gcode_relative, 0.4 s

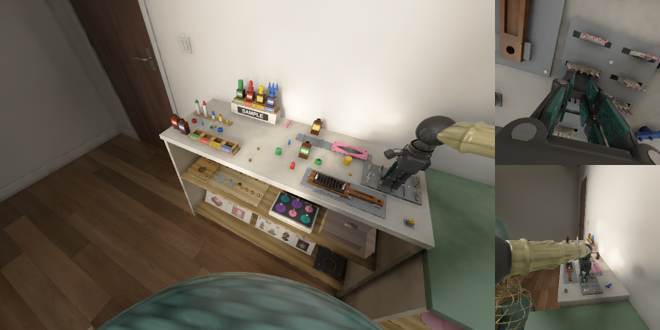R 676 -451 41, 1 0 -100, 94 -33 1, 20. Base. Head 10 45. Camera 131 12 593, 69 12 -71, 17 -99 0

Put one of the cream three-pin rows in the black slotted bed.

G91 G1 X-7.2 Y32.4 Z39.7 A0.0 B0.0 C0.0 S9.9
